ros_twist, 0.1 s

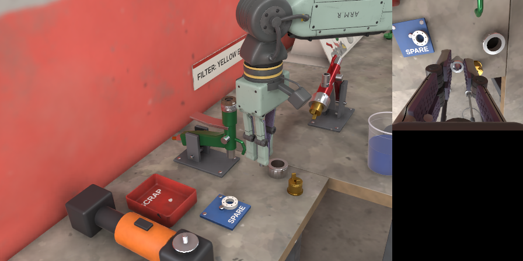R 682 131 100, 0 0 -100, 14 -99 0, 17. Camera 263 567 498, 71 -49 -50, -61 -79 -8

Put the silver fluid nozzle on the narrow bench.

twist: {linear: {x: -0.001, y: 0.001, z: -0.155}, angular: {x: -0.03, y: 0.02, z: -0.35}}
gripper: {position: 0.010}
